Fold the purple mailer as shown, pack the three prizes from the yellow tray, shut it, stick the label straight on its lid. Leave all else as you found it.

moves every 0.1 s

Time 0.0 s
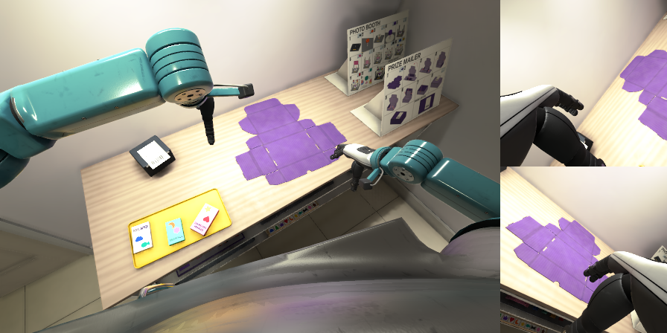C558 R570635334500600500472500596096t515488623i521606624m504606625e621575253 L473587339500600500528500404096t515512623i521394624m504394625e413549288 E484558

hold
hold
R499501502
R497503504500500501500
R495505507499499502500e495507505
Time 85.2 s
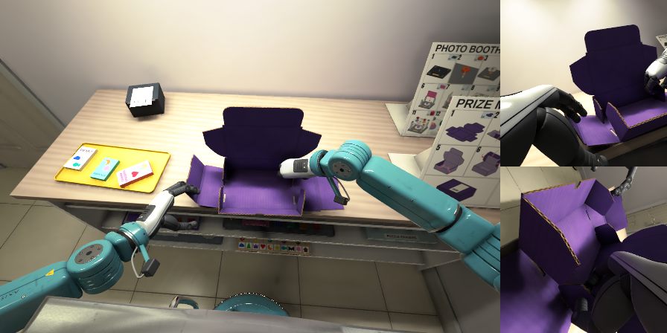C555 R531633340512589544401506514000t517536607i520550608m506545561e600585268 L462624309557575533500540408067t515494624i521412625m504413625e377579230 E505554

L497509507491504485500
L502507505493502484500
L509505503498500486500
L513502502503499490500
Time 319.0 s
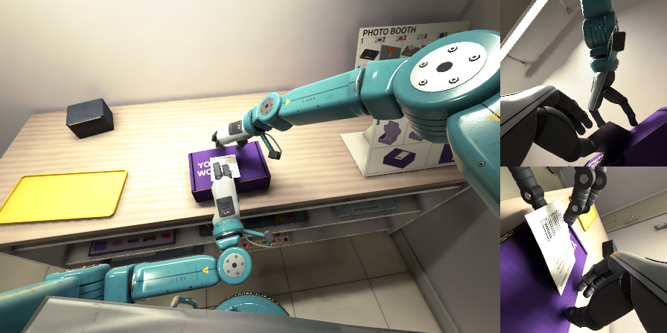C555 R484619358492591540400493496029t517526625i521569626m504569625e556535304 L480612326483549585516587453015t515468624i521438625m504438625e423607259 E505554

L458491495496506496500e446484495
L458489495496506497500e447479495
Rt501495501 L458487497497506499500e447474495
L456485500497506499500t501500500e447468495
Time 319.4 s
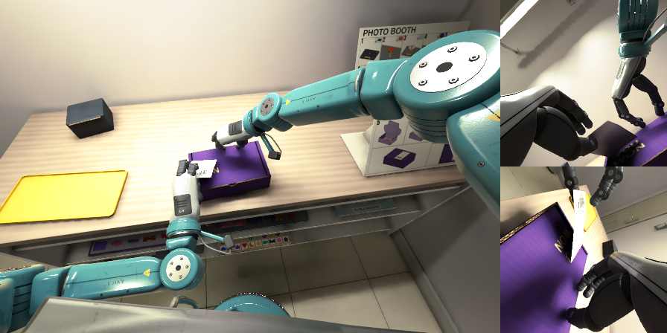C555 R484619358492591540400493496029t516525624i521569626m504569625e556535304 L462607324493554584515584447015t514467624i521438625m504438625e400598257 E505554

L454483503497506500500t501501500e447459494
Rt501494501 L456482504497505500500e451454494
L472488503498503500500
L490496502t500501500
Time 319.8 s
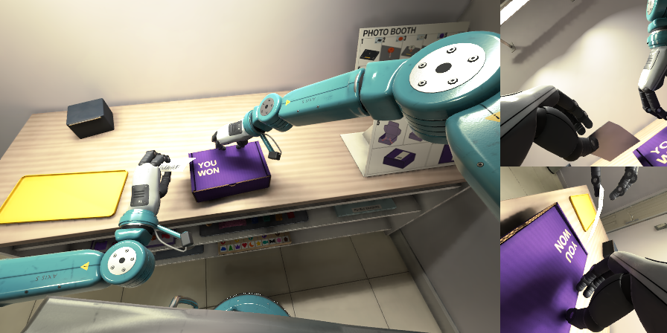C555 R484619358492591540400493496030t516525624i521569626m504569625e556535304 L448601324498557582512581443015t515468624i521438625m504438625e381582255 E505554

hold
Lt500501500
Rt501494501
hold
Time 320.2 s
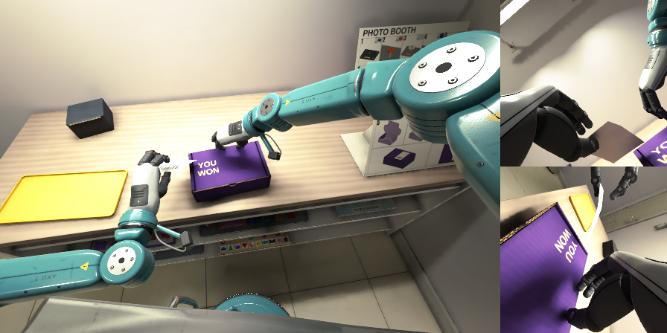C555 R484619358492591540400493496030t516525624i521569626m504569625e556535304 L448601324498557582512582443016t515469624i521438625m504438625e381582255 E505554

L500501502
L500502503
hold
Rt500493501
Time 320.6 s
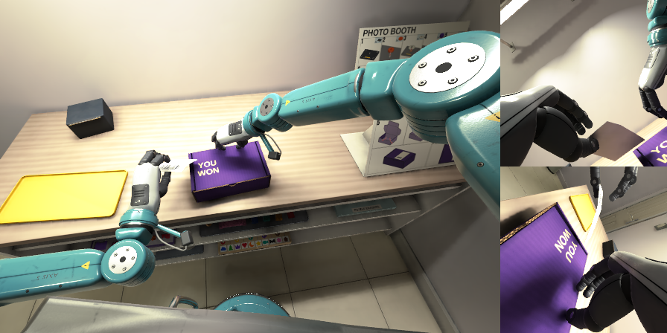C555 R484619358492591540400493496030t516525624i521569626m504569625e556535304 L448602325498557582512582443017t515469624i521438625m504438625e381582255 E505554

hold
hold
hold
R501501502499499500500e505506500 L514501504500492503500
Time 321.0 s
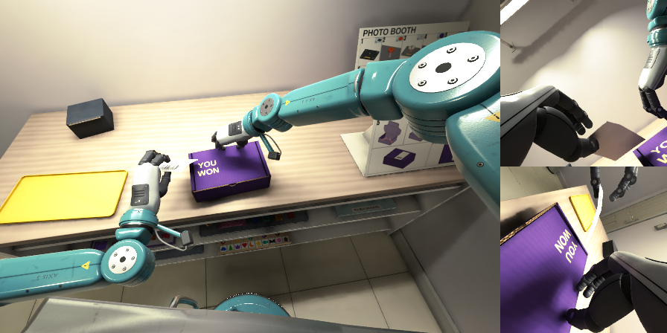C555 R484619357493591540400494496030t515524624i521569626m504569625e556535304 L448602325497557582512582444017t515469624i521438625m504438625e381582255 E505554

R500494501498498500500 L528501508500485505500
R500488501498498501500 L535500509500483505500t501500501
R499485499498498501500t500503500 L535499508501485504500e563539510
R498488498499498500500t500505499 L534499507501487503500e561532500
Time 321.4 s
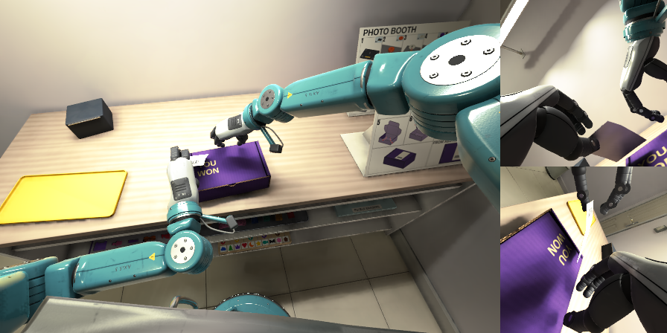C555 R484615357491592537400493493035t516520625i521569626m504569625e557534303 L462601328474555579519583448017t516469625i521438625m504438625e404599260 E505554

R499491500499498500500t500505499e502498500 L533500508501490503500t500499500e557525494
R499493501e502500500 L532501508501494502500e547516498
R500496501e501499500 L532502509502498501500
R499497503e500501500 L531503510502500501500t500499499
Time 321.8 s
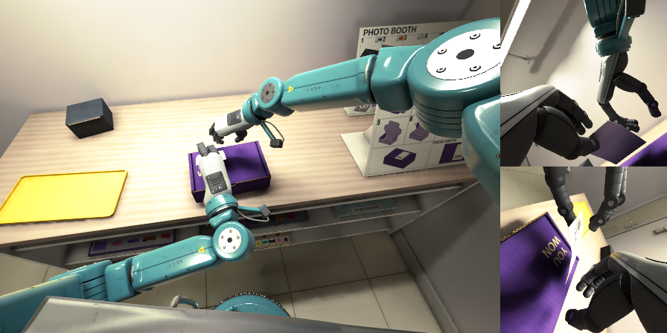C555 R483612357491593536401493492031t516524624i521569626m504569625e557532303 L473602331466553577521585451016t516469625i521438625m504438625e425607260 E505554

R498498505e499504500 L531504510502501500500
R498499507e497507500 L531505511502501500500
R498499508e497507500 L529505511
Re498505500 L518503507501500500500t499501500
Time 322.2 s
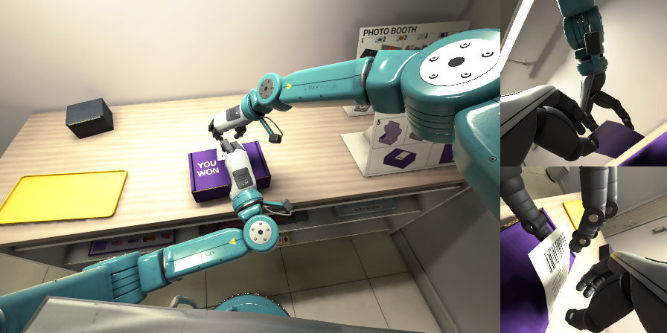C555 R483611360491593536401493492031t516524624i521569626m504569625e557535303 L487603336466551579520586453015t516468624i521438625m504438625e438607263 E505554

hold
L500500500
hold
hold
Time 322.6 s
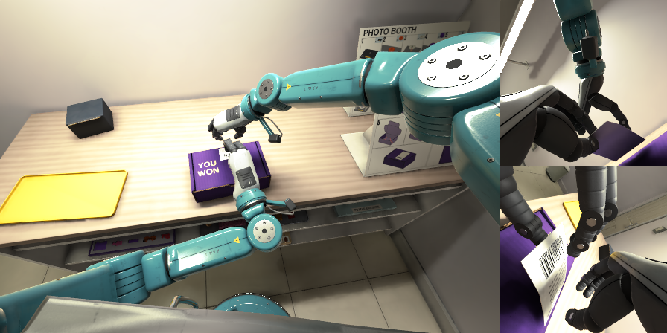C555 R483611360491593536401493492031t516524624i521569626m504569625e557535303 L488604337466551579521586454016t515469624i521438625m504438625e440607264 E505554

hold
L500500499
hold
hold
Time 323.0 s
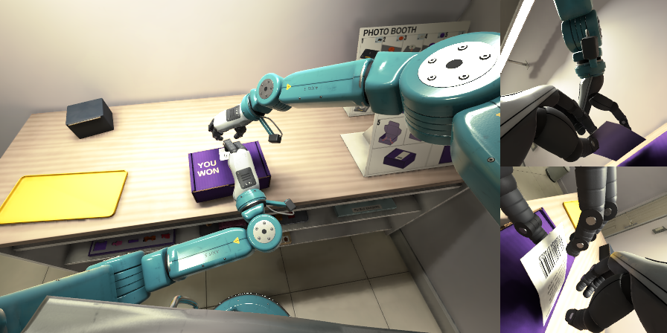C555 R483611360491593536401493492031t516524624i521569626m504569625e557535303 L488604336466551579520586454016t515469624i521438625m504438625e440607264 E505554

hold
L500505500500498500500
L500510500499497500500
L500514497497497499500
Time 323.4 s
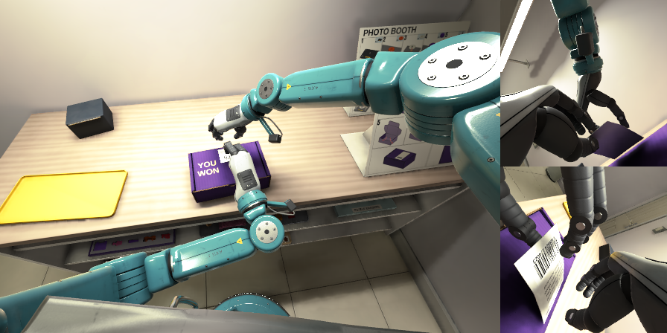C555 R483611360491593536401493492031t516524624i521569626m504569625e557535303 L488606336464551578522586453016t515469624i521438625m504438625e441607263 E505554

L501515495494499499500
L501515495493500498500
L501515497493500498500
L500515499491500498500
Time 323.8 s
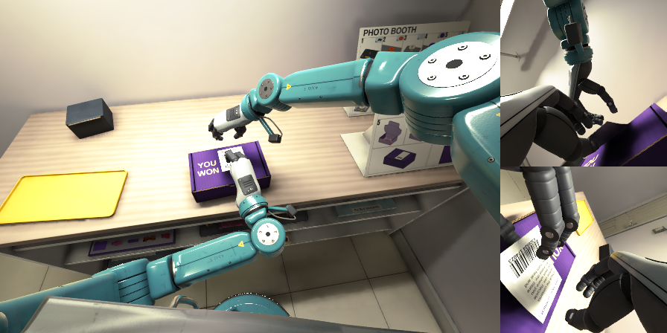C555 R483611360491593536401493492031t516524624i521569626m504569625e557535303 L488613334465560572524580445016t515469624i521438625m504438625e442608261 E505554

L500513500490500498500
L500507500494500498500t500500501
hold
hold
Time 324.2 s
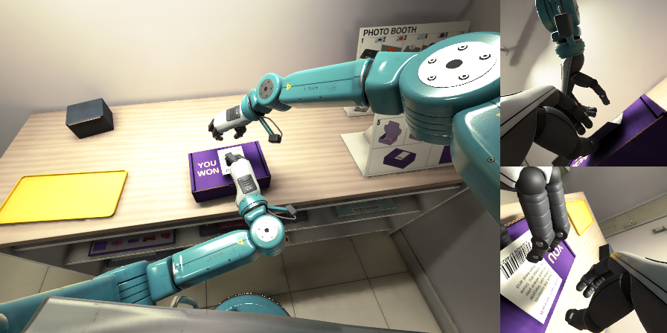C555 R483611360491593536401493492031t516524624i521569626m504569625e557535303 L488616334466566567526575439016t515469625i521438625m504438625e443608259 E505554

hold
R501509492495500498500
R502517485490500497500e499512500 Lt500500499
R502519487492500498500e502518500
